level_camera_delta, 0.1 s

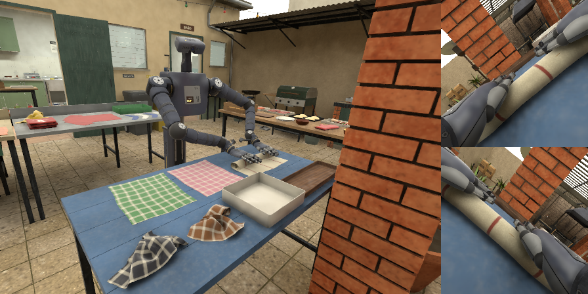R 186 542 1235, 39 89 -25, 73 -46 -50, 30, tips 56 103 75, 26 143 96, 4 153 102, -18 145 98, -40 121 88. L 315 542 1356, 25 88 -39, -49 47 73, 30, tips 56 -103 76, 27 -144 97, 4 -153 102, -17 -145 97, -40 -123 85. Base. Camera 529, 1 32 95, 100 -4 0

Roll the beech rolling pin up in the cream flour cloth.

R509504489498501501501t499499502i500500499m500500500r500500500l500502497 L510504492501500499501t500502503i500500500m500501501r500500500l500500500 B500500500
